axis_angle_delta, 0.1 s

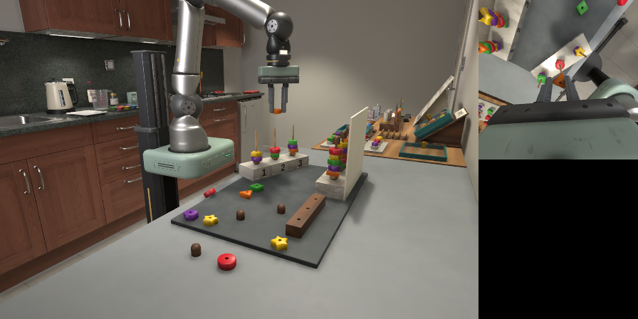R 420 -48 204, 0 0 -100, -82 -57 0, 24. Base. Camera 761 -892 314, -47 84 -28, 87 49 -2

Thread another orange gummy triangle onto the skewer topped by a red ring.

position: -0.4 -0.1 -2.5; rotation: -0.29 0.96 -0.05 0.1; gripper: 2.3
